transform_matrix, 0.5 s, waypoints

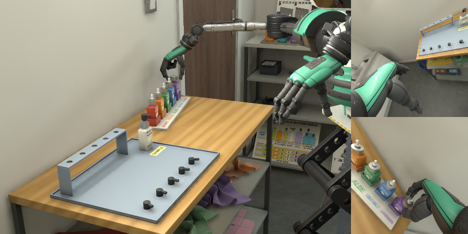R 509 -619 111, -1 0 -100, 99 -17 -1, 38, tips 15 20 125, 23 73 125, 7 74 126, -10 40 64, -21 39 58. L 370 363 275, 0 0 -100, -100 0 0, 96, tips 15 12 123, 21 -106 124, 4 -106 125, -13 -107 122, -28 -104 102. Base. Camera 797 1287 636, -14 -93 -34, -99 16 -3
right matrix: 0.168 0.986 -0.013 0.509 0.986 -0.168 -0.002 -0.619 -0.005 -0.013 -1.000 0.111; gripper: 0.038; thumb: 0.015 0.020 0.125; index: 0.023 0.073 0.125; middle: 0.007 0.074 0.126; ring: -0.010 0.040 0.064; little: -0.021 0.039 0.058
left matrix: -0.001 -1.000 0.000 0.370 -1.000 0.001 -0.001 0.363 0.001 0.000 -1.000 0.275; gripper: 0.096; thumb: 0.015 0.012 0.123; index: 0.021 -0.106 0.124; middle: 0.004 -0.106 0.125; ring: -0.013 -0.107 0.122; little: -0.028 -0.104 0.102
base: 0.000 0.000 0.000

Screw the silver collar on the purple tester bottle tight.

right matrix: -0.543 0.840 -0.012 0.510 0.840 0.543 -0.007 -0.621 0.001 -0.014 -1.000 0.111; thumb: 0.015 0.021 0.125; ring: -0.010 0.040 0.066; little: -0.021 0.040 0.059
left matrix: -0.001 -1.000 -0.001 0.370 -1.000 0.001 -0.001 0.364 0.001 0.001 -1.000 0.274
